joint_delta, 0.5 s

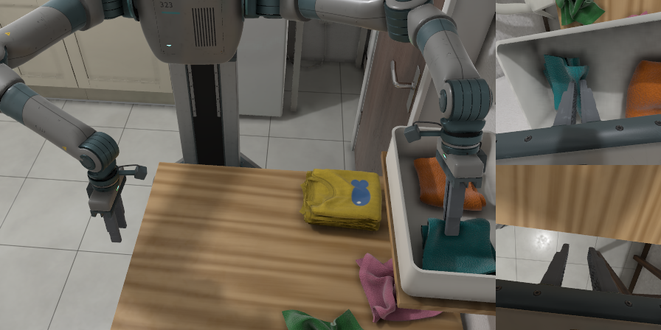R joints 99 30 -113 97 90 -68 -20, 654 -152 137, 10 0 -99, 99 -7 10, 36. L joints 115 47 -116 52 102 -73 -91, 801 574 372, 38 7 -92, -93 7 -37, 8. Torso joints 724. Base. Camera 1388 198 1184, -68 -2 -74, -2 100 -1

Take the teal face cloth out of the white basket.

R499500500499499501500500 L516484521496487592527496 B500500500
